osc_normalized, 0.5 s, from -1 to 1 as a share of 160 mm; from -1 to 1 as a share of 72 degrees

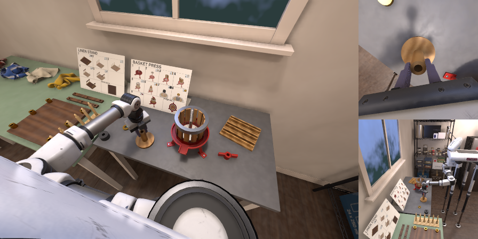R 563 351 87, 0 0 -100, 87 -50 0, 33. Base. Camera 242 25 692, 60 21 -77, 33 -94 0

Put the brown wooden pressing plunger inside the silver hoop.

[0.027, -0.076, 0.587, 0.000, 0.000, 0.000, 0.64, 0.000, 0.000, 0.000]
